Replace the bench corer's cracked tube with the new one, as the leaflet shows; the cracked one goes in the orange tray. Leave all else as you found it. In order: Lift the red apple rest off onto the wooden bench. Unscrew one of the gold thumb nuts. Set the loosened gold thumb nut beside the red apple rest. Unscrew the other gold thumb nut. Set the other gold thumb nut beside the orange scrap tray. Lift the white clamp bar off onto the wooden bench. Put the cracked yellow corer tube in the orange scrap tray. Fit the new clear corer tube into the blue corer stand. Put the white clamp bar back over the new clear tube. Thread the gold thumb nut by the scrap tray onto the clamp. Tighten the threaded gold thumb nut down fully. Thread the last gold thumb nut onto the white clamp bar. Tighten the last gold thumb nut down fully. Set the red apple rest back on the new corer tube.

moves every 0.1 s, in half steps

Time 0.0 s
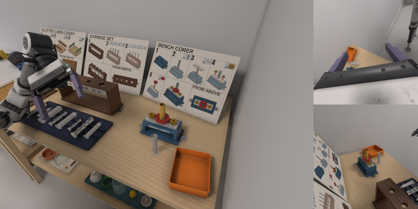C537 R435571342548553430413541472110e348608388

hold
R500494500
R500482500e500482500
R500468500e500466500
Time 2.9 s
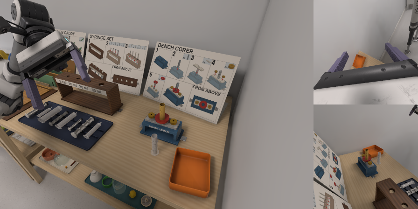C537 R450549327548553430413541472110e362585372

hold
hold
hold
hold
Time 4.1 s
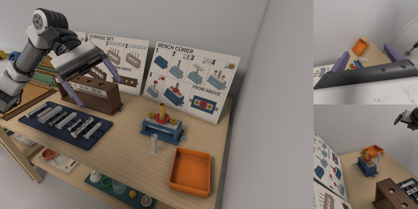C537 R467559343563560450426526438102e361581373

R567540567491436514500
R565540565490436512497
R563540566488436508500
R563540566487434503497
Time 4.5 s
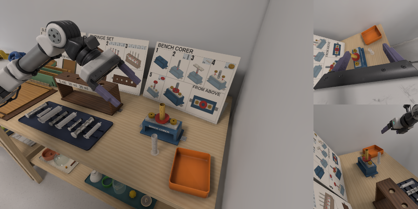C537 R480567355572564474455515412096e360574374

R563540566487434500500e513488506
R563540566487436497500e525496508
R562542563488440493500e538504508
R558542559488446490497e540520505
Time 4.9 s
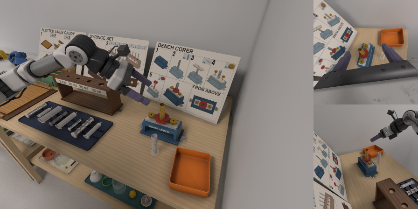C537 R495577370578563507505505400093e366573376

R545540546492464491500e534522503
R533538533497480495500e526520501
R516530518
R506518505
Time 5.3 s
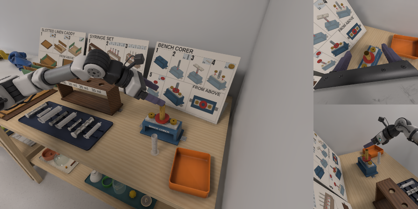C537 R502585377578560518523500403090e372577376

R500512500
R500506500
R499504502
hold
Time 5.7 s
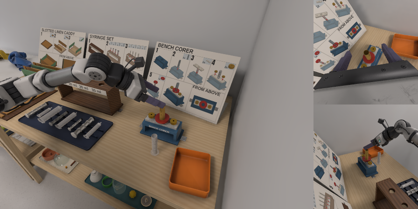C537 R502587377578560518523500403090e371578376

hold
hold
R503508500
R506520502500500500492
R509538505
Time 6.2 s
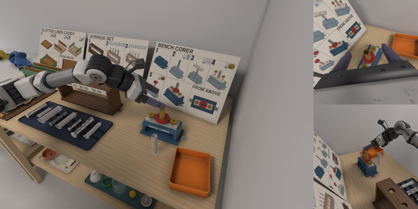C537 R503589378578560518523500403090e371580375

R509554508500500500482
R510568506
R509574505
R507570504
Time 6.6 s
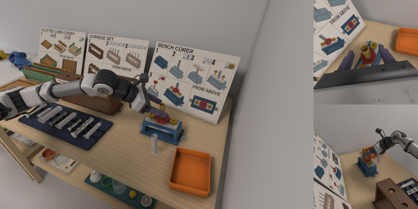C537 R505602379578560518522500403072e372588374

R503562503
R502544501
R500528500500500500497
R500512500500500500497
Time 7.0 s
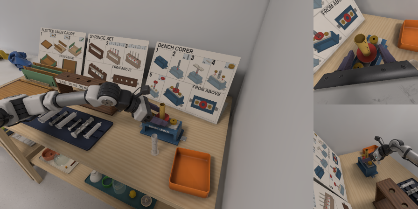C537 R506612379578560518523500403072e371594371

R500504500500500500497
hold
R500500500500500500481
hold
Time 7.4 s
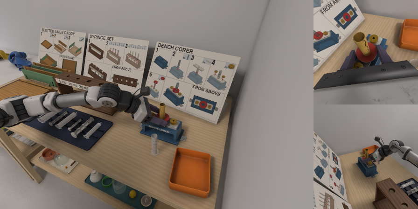C537 R506613379578560518523500403057e371594371

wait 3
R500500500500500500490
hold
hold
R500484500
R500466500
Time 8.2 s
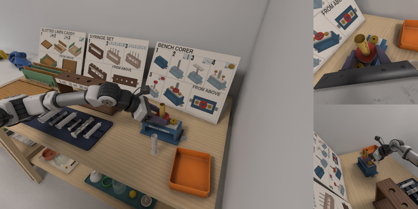C537 R506611379578560518523500403056e371593372

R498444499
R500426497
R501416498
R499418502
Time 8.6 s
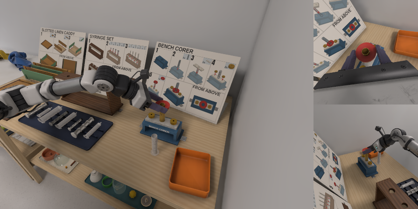C537 R505595379578560518523500403056e373585374

R494434510500498500500
R489454522500494500500
R481486539498488499500
R471516554498482499500
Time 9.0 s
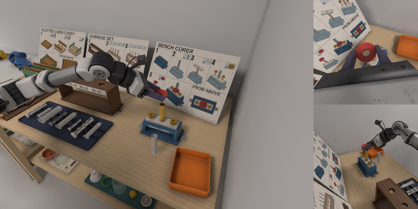C537 R502588385577560523529500404056e372579376

R463542566500476500500e471518491
R461556572500472500500
R461566572500470500500
R462574567500470500500
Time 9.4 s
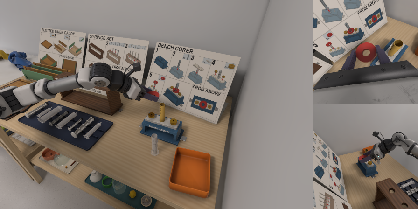C537 R495599398572560536545499411056e366586373

R464578561502468501500
R471582554502470501500
R476584545500472500500
R480582533500474500500
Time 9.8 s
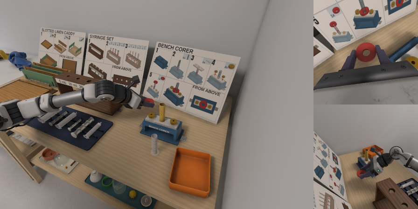C537 R488618411561560552565500424056e365597369

R486572520500482500500
R494558508500490500500e502528486
R497538503
R500524500
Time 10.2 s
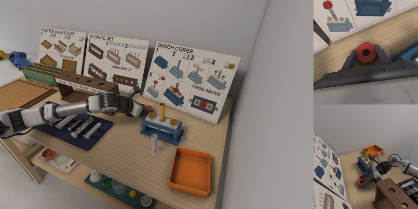C537 R487629413557560556570500429056e365604366

R500512500
R500506500500500500514
R500504500
hold
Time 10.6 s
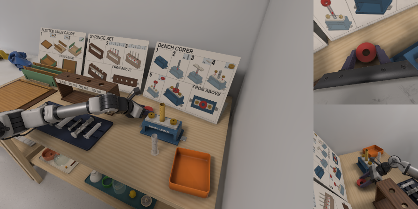C537 R487630413557560556570500429056e365605365

hold
hold
hold
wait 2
R500482500
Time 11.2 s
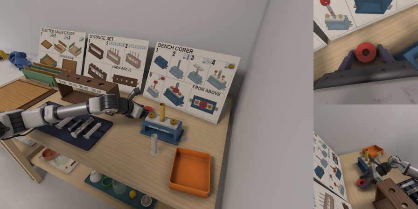C537 R487631413557560556570500429070e365605365

R500464500502504504497
R500450494512522526500
R498446490524540546500
R496454486530556561500
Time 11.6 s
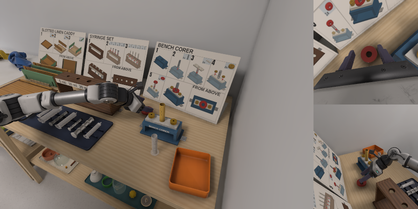C537 R487620411554566553552524418067e366592371

R494464482530566567492
R494472476529572568500
R492476472527576567497
R491480467525580563500
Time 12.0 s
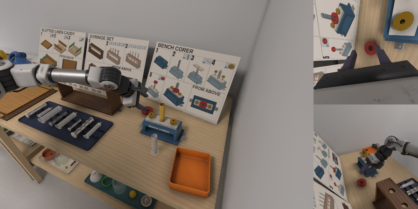C537 R485614406543580542484553417056e369564377

R491482464522584561496
R492484462519586558500
R495486462516588555496
R501486462512592552500e537462497
